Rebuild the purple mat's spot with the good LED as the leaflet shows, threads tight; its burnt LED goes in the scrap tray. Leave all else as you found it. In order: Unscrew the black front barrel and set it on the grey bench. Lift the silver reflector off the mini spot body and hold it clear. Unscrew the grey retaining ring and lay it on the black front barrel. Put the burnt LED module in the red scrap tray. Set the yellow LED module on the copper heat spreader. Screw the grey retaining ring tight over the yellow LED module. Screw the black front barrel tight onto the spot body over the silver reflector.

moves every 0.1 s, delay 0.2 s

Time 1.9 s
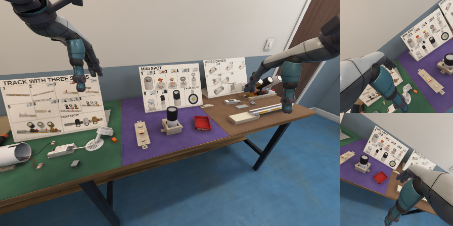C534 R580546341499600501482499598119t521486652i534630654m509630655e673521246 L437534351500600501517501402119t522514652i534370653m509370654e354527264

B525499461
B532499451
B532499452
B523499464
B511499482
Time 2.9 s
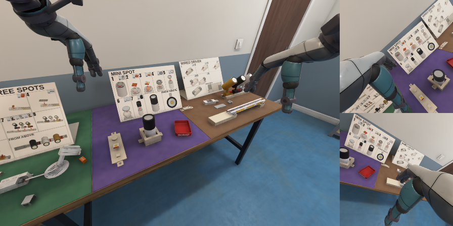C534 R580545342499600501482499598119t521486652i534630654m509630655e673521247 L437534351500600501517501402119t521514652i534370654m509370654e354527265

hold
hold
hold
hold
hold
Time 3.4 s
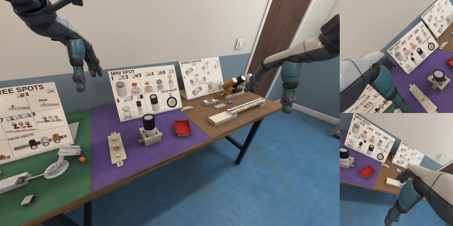C534 R580546342499600501482499598119t521486652i534630654m509630655e673521246 L437534351500600501517501402119t521514652i534370654m509370654e354527265

hold
hold
R501500500
R502501500500501501500
R503502500500502501500
R503502500499502501500e501503499
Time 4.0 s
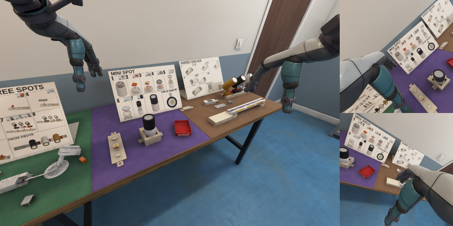C534 R580546342499600501482499598119t521486652i534630654m509630655e673521246 L437534351500600501517501402119t521514652i534370654m509370654e354527264

R503502501499502501500e501501498
R504503501499502501500e502505498
R504504500500502502500e501510499
R504504501500503502500
R505504501499503502500
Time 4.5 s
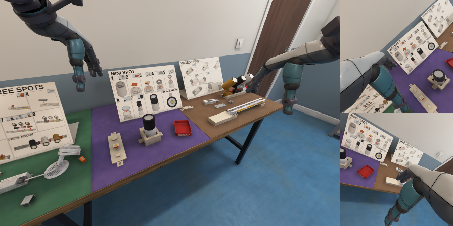C534 R582547342497600500486500599119t521486652i534630654m509630655e674524246 L437534351500600501517501402119t521514652i534370654m509370654e354527264

R505505501499503502500e501512501
R503506501499503502500
R503505501499504502500e501510501
R502506502498504503500e501513503
R501507502498503503500e500514505
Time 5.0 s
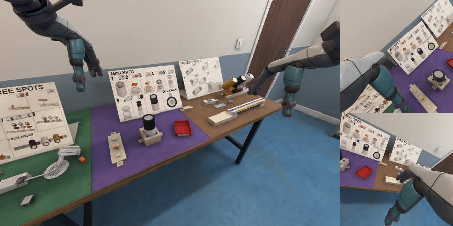C534 R583549342493600499491500600119t521486652i534630654m509630655e674531246 L437534351500600501517501402119t521514652i534370654m509370654e354527264

R500507503499503502500
R499507503499503502500e499517506
R497507503498503503500
R495507503498503503500
R494505503499503502500e494536523
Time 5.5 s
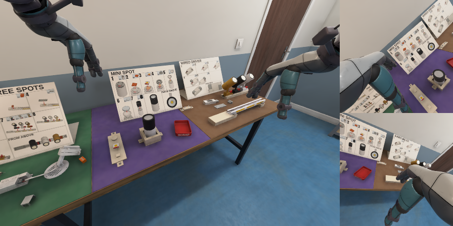C534 R583553344487599497497503600119t521486652i534630654m509630655e674538249 L437534351500600501517501402119t521514652i534370654m509370654e354527265

R492505504499502502500e494553532
R488507508499501503500e491552536
R485508509498501502500e490532532
R481505508498501501500e489526533
R482503505498501501500e490514526
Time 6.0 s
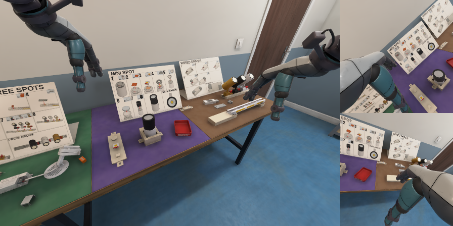C534 R581556345482598495501505600119t521486652i534630654m509630655e673543252 L437534351500600501517501402119t521514652i534370654m509370654e353527264

R485503504e492510520
R485502505499501500500e491505521
R484501506e490505523
R483499506e490501521
R482500505500501499500e490501521
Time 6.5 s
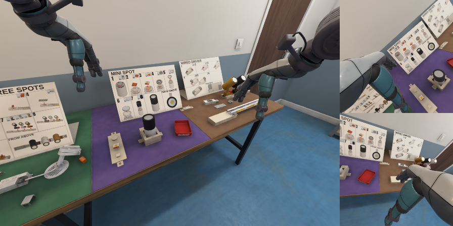C534 R572558348481598492503508600119t521486652i534630654m509630655e668551265 L437534351500600501517501402119t521514652i534370654m509370654e354527265

R482498505e488497522
R482498504500500498500e489497522
R482497504500500498500e489495521
R482496504500500498500e490495520
R483495504501500498500e489493519
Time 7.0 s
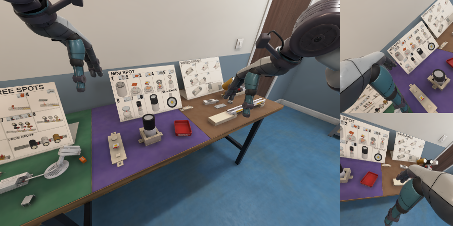C534 R563557351483598492504508600119t521486652i534630654m509630655e663551277 L437534351500600501517501402119t521514652i534370654m509370654e354527264

R484495503501500497500e488491519
R484495503501501497500e490489517
R485495503501501497500e490488516
R486494502502500497500e490487514
R488494502502500496500e490489514
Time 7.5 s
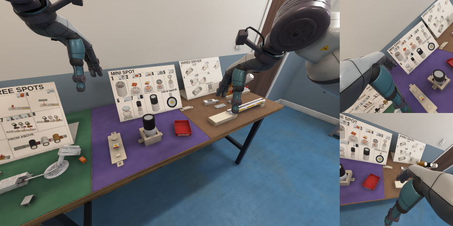C534 R554554353488599494505507600119t521486652i534630654m509630655e657547287 L437534351500600501517501402119t521514652i534370654m509370654e354527264

R489494501502501496500e490487513
R490495502501501497500e490488512
R490494502501500497500e492487510
R492495501501500497500e492489509
R493495501502501497500e494489507
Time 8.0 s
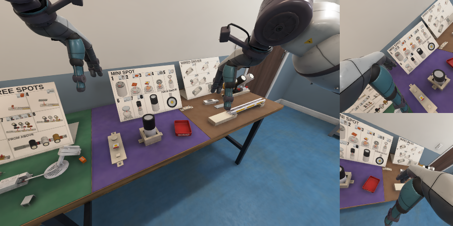C534 R548552354494600496506504600119t521486652i534630654m509630655e652540294 L437534351500600501517501402119t521514652i534370654m509370654e354527264

R493495501502501498500e495491506
R495496501502501498500e495491505
R496496501e496494504
R497497500501500498500e495493504
R497498500e498494502
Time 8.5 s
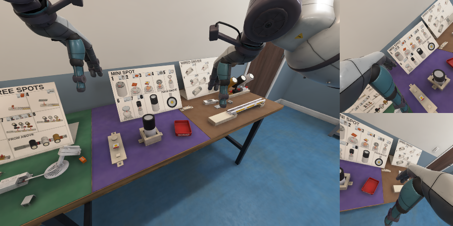C534 R545549354498600499508501600119t521486652i534630654m509630655e648535297 L437534351500600501517501402119t521514652i534370654m509370654e354527264

R498499500
R499499500
hold
hold
R494501501500510499500t500501501i500498501m500499500 L493505500500504500500t500499500i500502500m500501500
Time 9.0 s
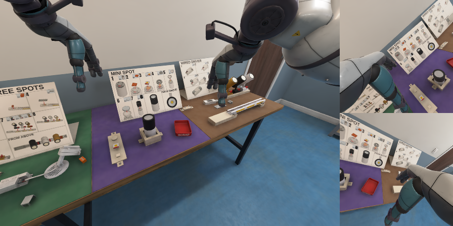C534 R544548355500600500508500600119t521486652i534630654m509630655e647533299 L437534351500600501517501402119t521514652i534370654m509370654e354527264

R488502502500520499500t500504501i500495501m500495500e477486523 L484512499500508500500t500496501i500505501m500505500
R478503503500531499500t500508501i500492501m500492500e464466529 L472520499499513500500t500492501i500508501m500508500
R473502504500539499500t500510501i500491500m500490500e456447529 L465524499499516499500t500490501i500509501m500510500
R473502503501539499500t500511500i500494498m500489500e451435523 L466523499500516499500t500489500i500510500m500511500
R478502503501536498500t500510500i500497498m500489500e453433514 L470521499501514499500t500489500i500510500m500511500
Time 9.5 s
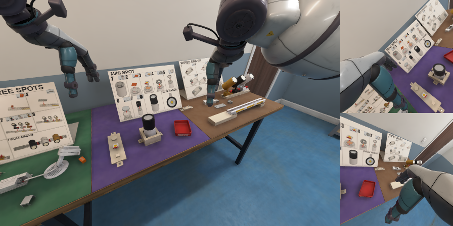C534 R538550355499600499540501592109t522492653i534620657m509624654e639527306 L429540351499600500504500400111t522508653i534377655m509376654e350531258

R481501503500535498500t500511500i500496499m500489500e452433508 L473519499501514499500t499489500i500510500m500511500
R479502504500539499500t500511500i500494500m500489500e443438508 L469522498500515500500t500489500i500511500m500511500
R474502505501543499500t500505500i500490500m500495500e437445508 L466525498500516500500t500489500i500511500m500511500
R470503505500544499500t500504500i500496500m500496500e435456508 L467524499500516499500t500489500i500511500m500511500
R470503504500544499500i500496500m500498500e438468508 L473519500500513499500t500495500i500501500m500502500
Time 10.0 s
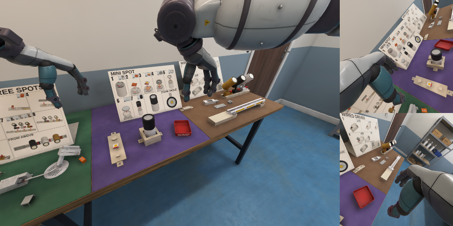C534 R526551357499600500589501545080t522509653i534611655m509607654e614495313 L413551351499600500476500403077t521491653i534394655m509393654e341540243

R472503504500545499500t500502500i500499500e444480509 L481513500500509500500t500502500i500501500m500501500
R474503505500545500500t500499500i500501500e451491510 L489508500500506500500t500501500i500502500m500502500
R473505505500545500500t500501500i500498500e458499510 L495505500500503500500t500497500i500504500m500504500
R472505505499544500500t500506500i500497500m500497500e465504510 L498502500t501487499i499506499m500506499
R472504504499544500500t499500500i500501500m500499500e475513513 Lt500499500i500501500m500501500
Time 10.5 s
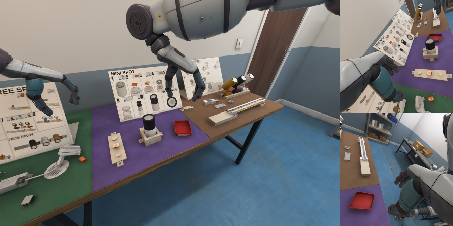C534 R511553360500600501591500458075t522511653i534607655m509605655e580479319 L402559350500600500459500409063t521485653i534401655m509401655e339544234

R473504504500545501500t499500500i500499500 L500500500500500500500t499500500
R473506504500545501500t500498500i500499500m500501500 Lt499503500i500499500
R473505505500545501500
R472505504500544501500e504516508
R473505504500544502500e512516507
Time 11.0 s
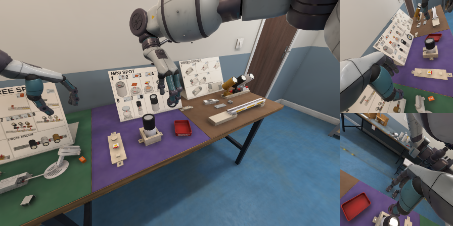C534 R496555362501600501532500405071t521512653i534605655m509604655e571485323 L402559350500600500458500409058t521481653i533403654m509402654e339544233

R474506504500545502500e520519507
R475506504500545502500e526519505
R477509504500545502500e532519503
R480513503501545502500e536514499
R486519502501545502500e540508494
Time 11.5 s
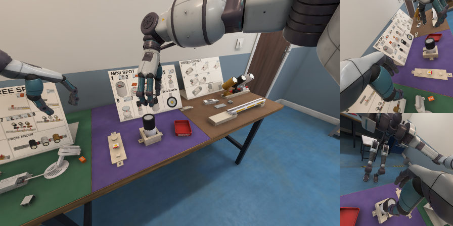C534 R483558364502600500454501411071t521512653i534604655m509604655e579493326 L402559350500600500458500409058t521481653i533403654m509402654e339544233

R492524501501544502500e543509492
R497526500501539503500e541509491
R500524500501532503500e535510492 L500500500
R501518499501523502500e526508494
R500512499501515502500e518509497
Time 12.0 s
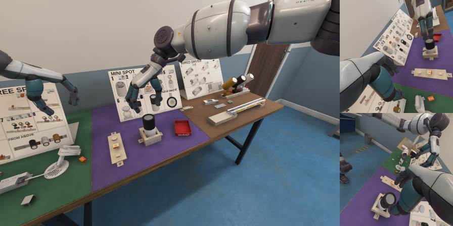C534 R478568364502600499408501460071t521512653i534604655m509604655e593495324 L402559350500600500458500409058t521481653i533403654m509402654e338544233

R499506499502508501500e512508499
R501504500501504501500e508508500
R500501500e504504500
hold
hold
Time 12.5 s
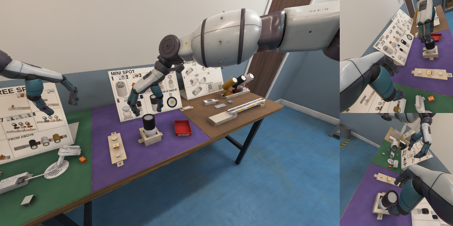C534 R478573364500600500402500480071t521512653i534604655m509604655e601499322 L402559350500600500458500409058t521481653i533403654m509402654e339544233

hold
R499505501t500502500i500498500m500498500
R498511502t500505500i500495500m500495500
R498518502
R498521502t500504500i500495500m500495500
R499522501i500499500m500498500
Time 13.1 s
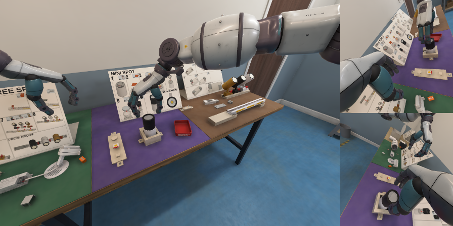C534 R478576365500600500402500479066t522515653i534601655m509601655e600500323 L402559350500600500458500409058t521481653i533403654m509402654e339544233

R500519500t500511499i500495499m500495499
R500514500t500501500i500499500m500499500
R500510500t500505500i500496500m500497500
R500506500t500496500i500501500m500502500
hold
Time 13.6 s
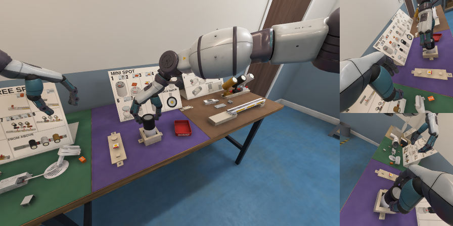C534 R477585365500600500402500479055t522521653i534597654m509596654e600505325 L402559350500600500458500409058t521481653i533403654m509402654e339544233

hold
Rt500499500
Rt500502500i500499500m500499500
R500500500500499500500t500506500i500495500m500495500
R500500500500498500500t500505500i500492500m500492500
R500500500500497500500t500505500i500495500m500496500
Rt500499500i500501500m500501500
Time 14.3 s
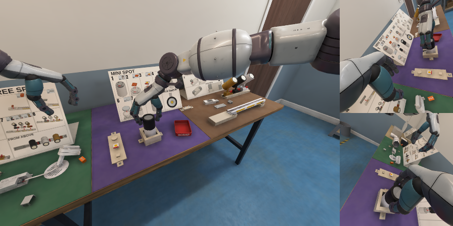C534 R477586365500600500402500479055t522520653i534596654m509596654e600505325 L402559350500600500458500409058t521481653i533403654m509402654e339544233

R500500500500498500500t501512499i499496500m500496499
R500500500500496500500t502524495i499489498m500490497
R499500500500486500500t502533492i498484497m500485496
R499500500500475500500i499484497
R499500500500460500500t500532492i499482497m500484496
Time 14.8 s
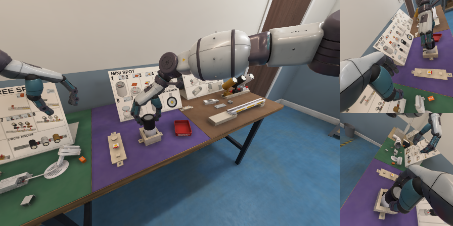C534 R477586365500600500404500472048t523524653i534593655m509592654e598508327 L402559350500600500458500409058t521481653i533403654m509402654e339544233

R500500499500449500500e455523520
R499500499499443500500t498532491i498482496
R499500500499441499500
R499500500500441499500t500531492i498484496m499485495e439506511
R499499500500442498500
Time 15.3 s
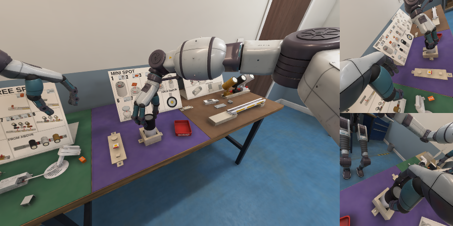C534 R477586365498600501444500417047t523524653i534592655m509591654e584518334 L402559350500600500458500409058t521481653i533403654m509402654e339544233

R499499500500442498500t501529493i498485497m500486496
R499499500500442498500
R500499500501442498500m500486496e466489498
R500499500501442499500t501529493e475472493
R499499499501442499500t501528493e477450486
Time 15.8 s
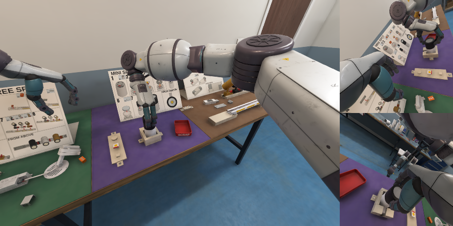C534 R477586365498600499553500415047t522524653i534592654m509592654e555519337 L402559350500600500458500409058t521481653i533403654m509402654e339544233

R500499500501442499500e486448484
R501499500502442499500
R501499500501442500500e515475492
R501499500501442500500
R501500500501442500500
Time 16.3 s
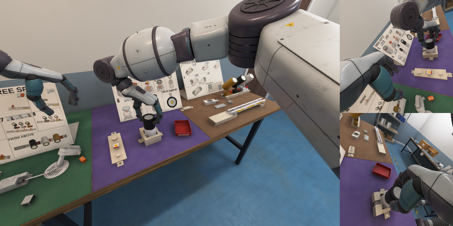C534 R477586365500600499600500492047t522524653i534592654m509591654e551502332 L402559350500600500458500409058t521481653i533403654m509402654e339544234

R501500500501442501500
R501500501500442501500
R501500501500442501500
R501500501500443501500
R501501500500445502500
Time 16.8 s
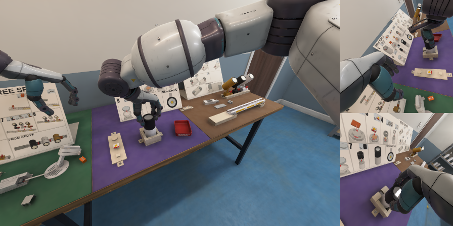C534 R477587365501600499557500582047t521524653i534592654m509591654e569496329 L402559350500600500458500409058t521481653i533403654m509402654e339544233

R501501500500450502500e558515490
R502500500500466502500
R501500501500483502500
R500501500500494501500
hold
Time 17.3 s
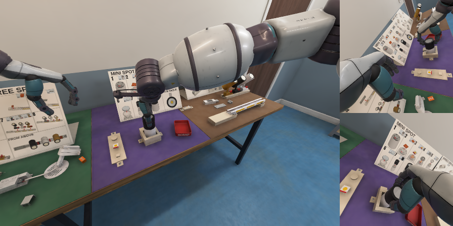C534 R477586365501600500474500597047t522524653i534592654m509591654e594501325 L402559350500600500458500409058t521481653i533403654m509402654e338544233

hold
hold
hold
Rt501522496i499489498m500490497
R500500501499502500500t500507499i500496499m500496499
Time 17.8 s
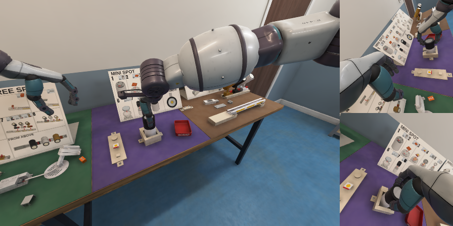C534 R477586365500600501469500595047t521524653i534592654m509591654e597502325 L402559350500600500458500409058t521481653i533403654m509402654e339544233

Rt500499500i500501500m500501500
R500501500500504500500
R500500500501513500500i499501500m500501500
R500500500500525500500t500500499i500501500m500501500e473491505
R499500500500540500500t500498500i500503500m500503500
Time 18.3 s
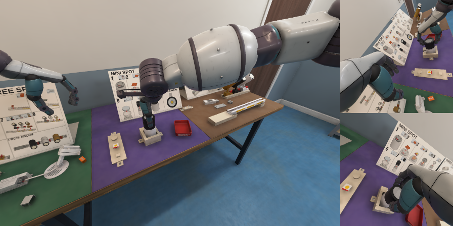C534 R477586365500600500474500597051t521521653i534593654m509593655e596501325 L402559350500600500458500409058t521481653i533403654m509402654e339544233

R498500499500551499500t501496500i500504500m500504500e444487509
R498500499501557498500i500503500
R498499500501558498500t500498500i500501500
R499500500500558498500t500501500e444506508
R500500500500558498500
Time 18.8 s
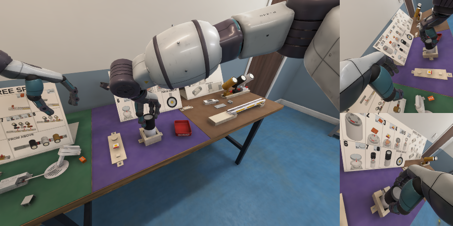C534 R477586365499600500561501579059t522517653i534597654m509597655e570498330 L402559350500600500458500409058t521481653i533403654m509402654e339544233

R499500499500558498500
R499500500499558498500e461507502
R499500500499558498500e467499498
R499498501500558499500
R500499500499557499500e494514504
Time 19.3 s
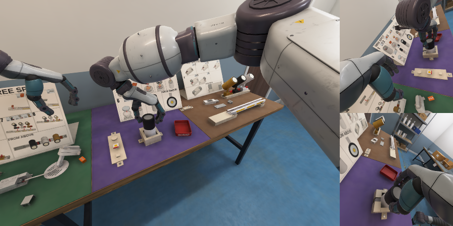C534 R477586365499600500599501487058t522519653i534597654m509597655e550501331 L402559350500600500458500409058t521481653i533403654m509402654e339544233

R501501501499557500500
R500501501499558500500
R501501501499558500500e524507503
R501500501499558501500
R501499500500558501500e547505501
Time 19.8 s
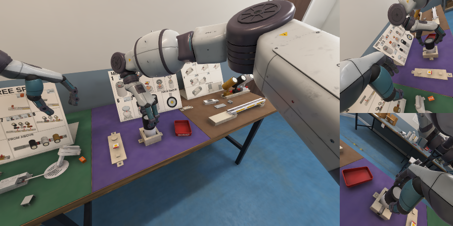C534 R477586365500600501549500413058t522519653i534597654m509597655e551507333 L402559350500600500458500409058t521481653i533403654m509402654e339544233

R501500500500559501500
R501500501499559502500
R501499500500558502500e557485487
R501499499500558502500
R500498499500559502500e548468476
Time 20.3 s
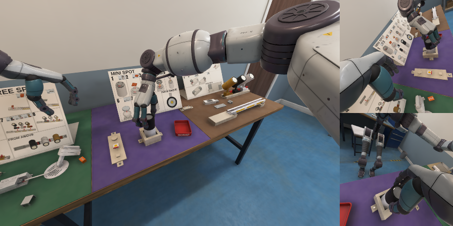C534 R477587365501600501450501414058t522519653i534597654m509597655e573507333 L402560350500600500458500409058t521481653i533403654m509402654e338544233

R500499500500555502500
R501499500501535502500
R501499500501514502500
hold
hold
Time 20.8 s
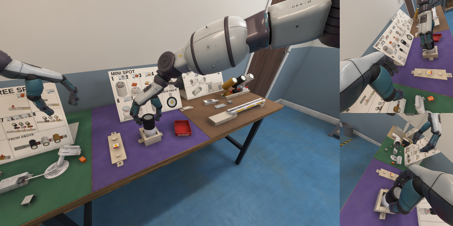C534 R477586365501600500402501479058t522519653i534597654m509597655e592491322 L402559350500600500458500409058t521481653i533403654m509402654e339544234

hold
hold
R499500499500499501500t500504500i500497500m500496500
R499500500500498500500t500505500i500495500m500495500e504509503
R500501501500497500500m500495500e504511504
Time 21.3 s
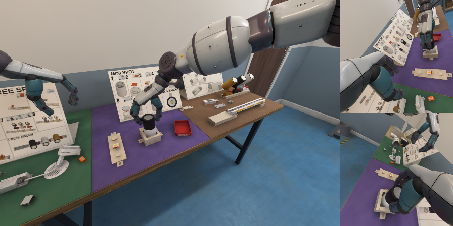C534 R477586365500600500402500479058t522519653i534597654m509597655e592491322 L402559350500600500458500409058t521481653i533403654m509402654e339544233

Rt500499500i500495500m500495500e504511504
R500499500500498500500t500502500i500499500m500498500
R500500500500496500500t500510499i499496500m500495499e503514505
R500500500500487500500t501518498i499494499m500493498e501525510
R500500501500475500500t501520497i499492499m500492497
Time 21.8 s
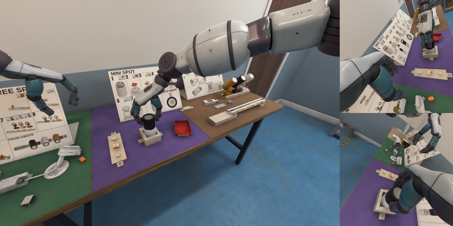C534 R477586365500600500403500475051t522520653i534592655m509592655e594495323 L402559350500600500458500409058t521481653i533403654m509402654e339544233

R499500501500460500500t500520496i499491498m500489497
R498500501499449500500t500520496i499490498
R498500500499443500500
R498499500499442500500e441514515
R498499500500442499500e438501509
